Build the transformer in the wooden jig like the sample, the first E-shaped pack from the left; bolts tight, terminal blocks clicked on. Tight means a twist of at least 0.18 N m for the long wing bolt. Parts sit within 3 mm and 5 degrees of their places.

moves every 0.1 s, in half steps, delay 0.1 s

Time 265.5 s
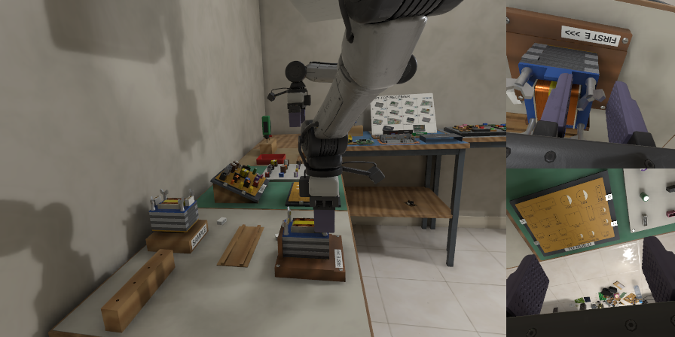C514 R538533532500600500531500595094e618489514 L532570397500600500488500401036e537472333

L499500501500376500500
L501500501499374501500e601498538
L501500501499374501500
L500500500499374501473
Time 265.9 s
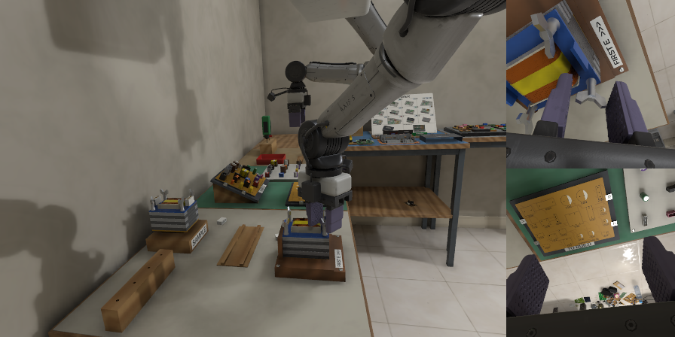C514 R538533532500600500531500595094e618489514 L532570397500600500570500429036e556472339

L500500500501374501500e606500573
L500500500501392501500
L500500500500474500500
L499500501499566501500e445500456
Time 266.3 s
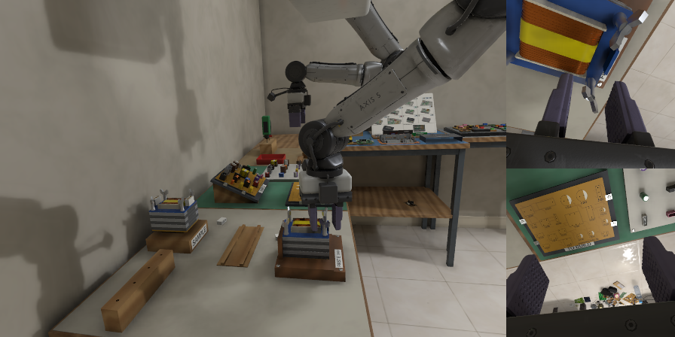C514 R538533532500600500531500595094e618490514 L532570397500600501600500500030e576471352

L496500498499618501500
L499500499500628500500
L499500501500628500500e388502441
L500500500500628500500
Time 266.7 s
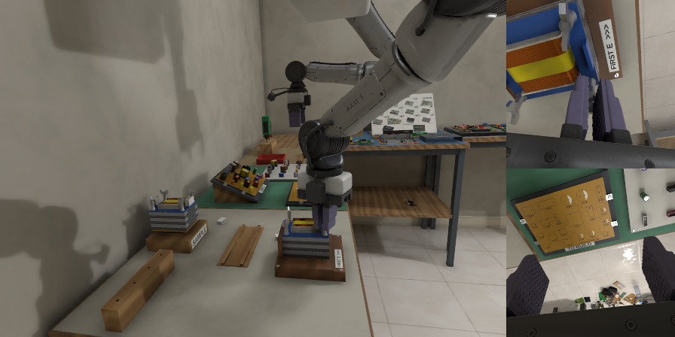C514 R538533532500600500531500595094e618490514 L532570397500600500571500430009e562471342

L500500500500628500500
L500500500501628499500
L500500500501628499500
L499500501500626500500e413506491
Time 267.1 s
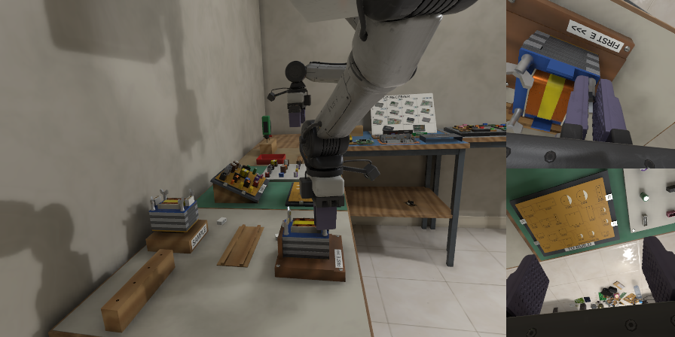C514 R538533532500600500531500595094e618490514 L532570397500600500500500400009e542472334

L499500501500626500500
L499500501500626500500
L500500500500626500500
L500500500500626500500
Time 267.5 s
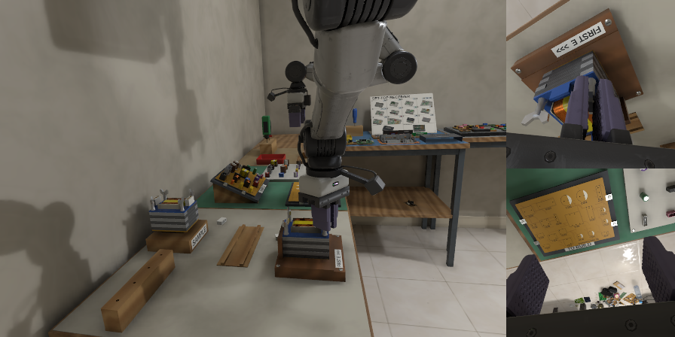C514 R538533532500600500531500595094e618490514 L532570397500600500422500438009e525473333

L500500500500628500500
L500500500500626500500
L500500500500626500500
L500500500500626500500e446506515
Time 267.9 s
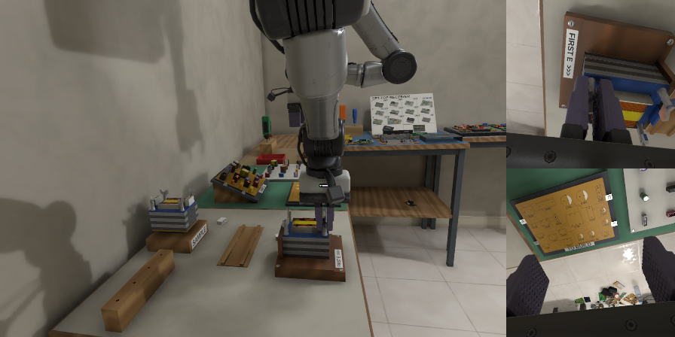C514 R538533532500600500531500595094e618490514 L532570397500600500403500523009e514474334

L500500500500626500500
L500500500500626500500
L500500500500626500500
L500500500500628500500
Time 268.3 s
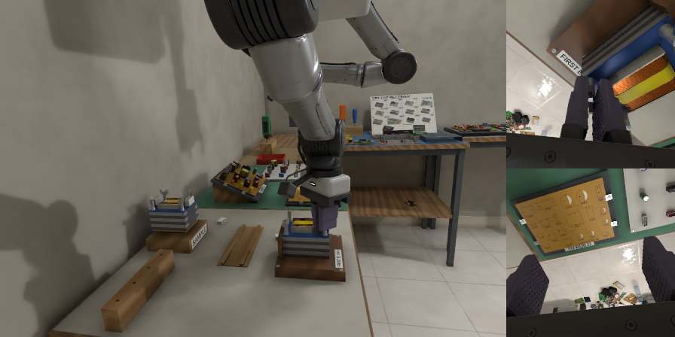C514 R538533532500600500531500595094e618490514 L532570397500600500467500594009e504475337

L500500500500628500500e448506526
L500500500500626500500
L500500500500626500500
L500500500500626500500
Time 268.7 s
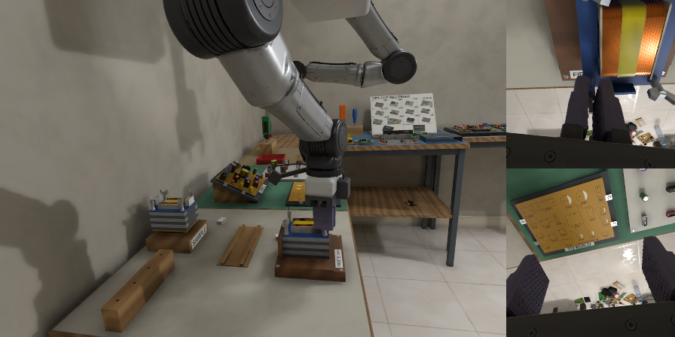C514 R538533532500600500531500595094e618490514 L532570397500600500544500590009e494476342

L500500500500626500500
L500500500500618500500
L500500500500576500500
L500500500500530500500
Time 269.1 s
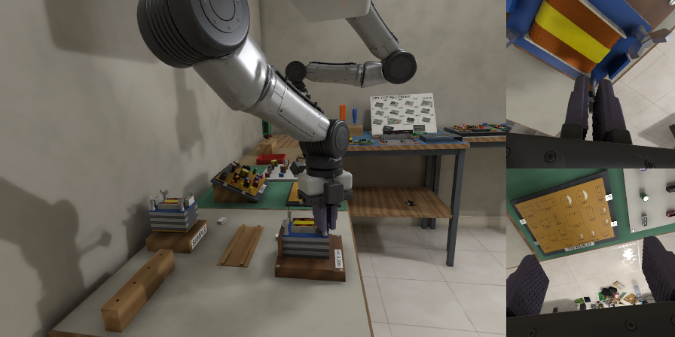C514 R538533532500600500531500595094e618490514 L532570397500600500599500516009e484477349

hold
hold
L501500501500450500527e516496485
L501500501500400500500
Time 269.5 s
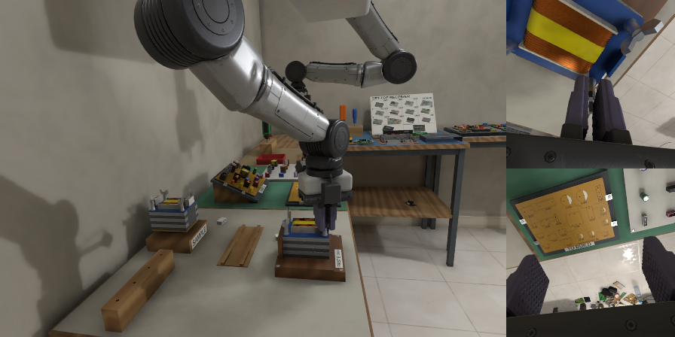C514 R538533532500600500531500595094e618490514 L532570397500600500599500513009e482478351

L500500500500374500500
L500500500500374500500
L499498499500374500500
L500498500501374501500
